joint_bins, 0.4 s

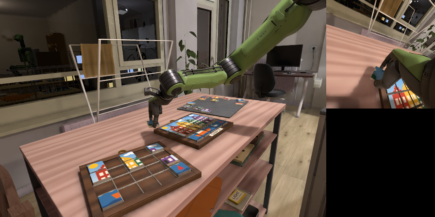R joints 5 44 86 -97 107, 401 -576 65, 10 -16 -98, -35 -93 11, 26, tips 15 19 124, 15 73 125, 6 45 63, -11 43 56. Torso joints 811. Base. Camera 802 23 335, -58 -76 -29, -78 62 -5

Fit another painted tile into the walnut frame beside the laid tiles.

128 128 128 128 128 28 128 128 128 128 128 128 128 128 128 128 128 128 128 128 128 168
